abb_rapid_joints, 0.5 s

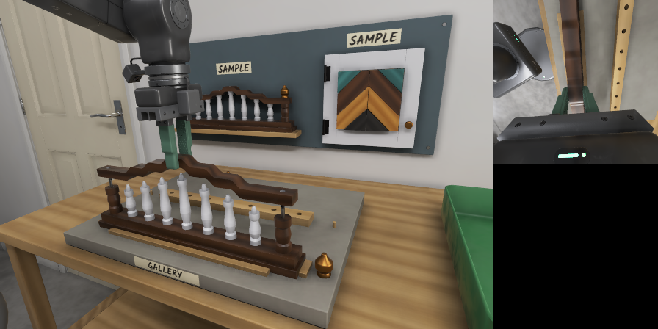R joints 20 7 98 -1 75 -86, 353 -180 191, -1 -1 -100, 91 -40 0, 26. Torso joints 384. Camera -130 -328 327, 95 7 -30, 5 -100 -5
MoveAbsJ [20.2,7.1,98.1,-0.5,75.0,-86.3], vmax, fine, tool0;
g_MoveTo 25.7;
Set_torso [383.8];

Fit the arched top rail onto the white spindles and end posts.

MoveAbsJ [20.2,8.3,100.7,-0.5,71.1,-86.2], vmax, fine, tool0;
g_MoveTo 0.0;
